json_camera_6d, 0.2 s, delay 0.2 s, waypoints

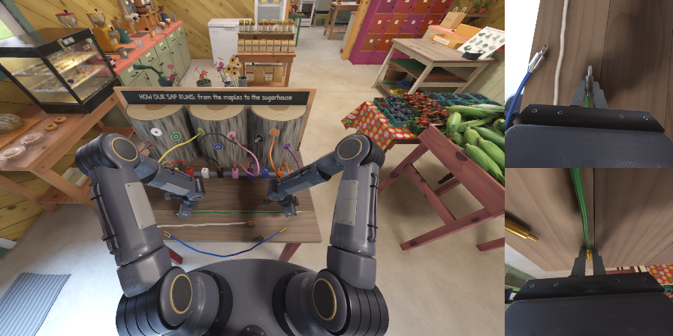R 207 210 813, 50 55 67, -1 -77 64, 12. L -337 213 810, -50 57 65, -5 -77 64, 13. Base. Head 0 50. Camera 773, 0 -64 -77
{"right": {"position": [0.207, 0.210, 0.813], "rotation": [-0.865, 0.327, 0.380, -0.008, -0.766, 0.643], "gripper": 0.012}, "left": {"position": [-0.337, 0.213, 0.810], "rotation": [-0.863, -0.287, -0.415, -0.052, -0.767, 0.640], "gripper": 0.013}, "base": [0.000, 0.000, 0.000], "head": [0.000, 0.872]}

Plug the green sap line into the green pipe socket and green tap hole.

{"right": {"position": [0.208, 0.196, 0.796], "rotation": [-0.868, 0.326, 0.376, -0.009, -0.765, 0.644], "gripper": 0.000}, "left": {"position": [-0.338, 0.200, 0.794], "rotation": [-0.864, -0.285, -0.416, -0.057, -0.765, 0.641], "gripper": 0.000}, "base": [0.000, 0.000, 0.000], "head": [0.000, 0.872]}
